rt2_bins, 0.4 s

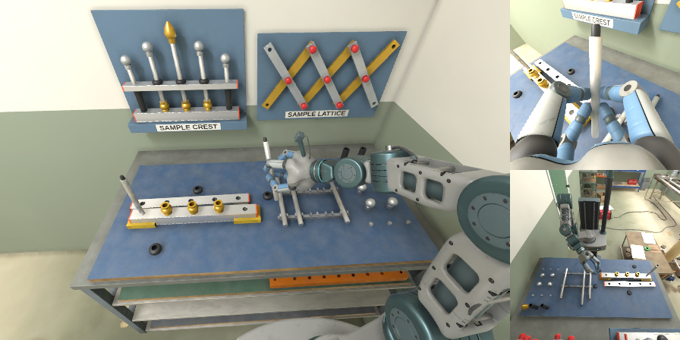R 538 70 195, 60 61 -52, 13 -71 -69, 20, tips 0 -19 156, 21 0 157, 0 20 156, -19 0 156. Base. Head -4 43. Camera 23 157 682, 73 -5 -68, -6 -100 0

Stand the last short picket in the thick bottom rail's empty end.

0 116 165 136 153 78 134 246 128 128 128 128 128 128 128 128 128 128 128 128 128 128 128 128 128
